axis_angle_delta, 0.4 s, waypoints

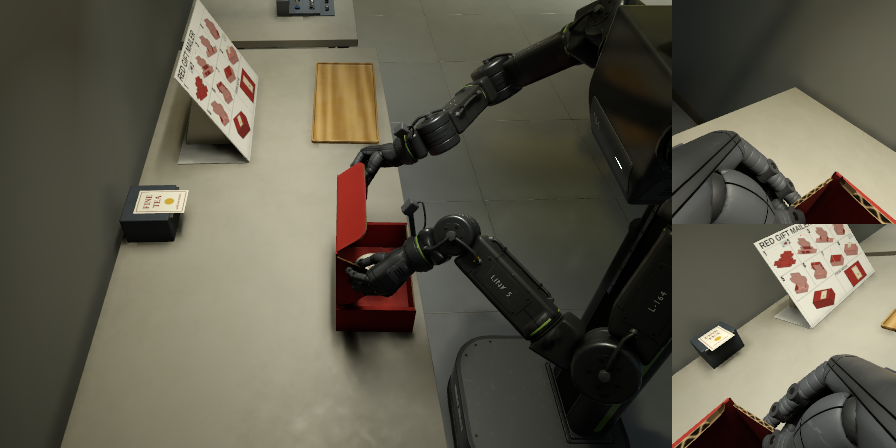R 552 -117 196, 61 54 -59, 51 -83 -23, 0, tips 13 33 105, 21 44 106, 3 45 106, -10 44 102, -23 40 92. L 553 119 196, 60 -55 -58, -52 -82 23, 0, tips 13 -33 104, 18 -45 105, 4 -46 105, -10 -44 102, -23 -40 92. Base. Camera 590 774 991, 0 -70 -72, -100 0 1

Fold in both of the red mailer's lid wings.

right position: -3.7 1.3 -1.9; rotation: 0.28 -0.86 -0.42 13.6; thumb: 0.0 1.3 -0.4; index: -0.4 -0.8 -0.3; middle: 0.0 -0.2 -0.1; ring: 0.0 -0.1 0.0; little: 0.1 0.0 0.0
left position: -3.7 -1.2 -2.0; rotation: -0.29 -0.85 0.43 13.3; gripper: 0.1; thumb: -0.1 -0.8 -0.4; index: -0.1 0.7 -0.3; middle: -0.1 0.3 -0.2; ring: 0.0 0.1 -0.1; little: 0.0 -0.1 0.0
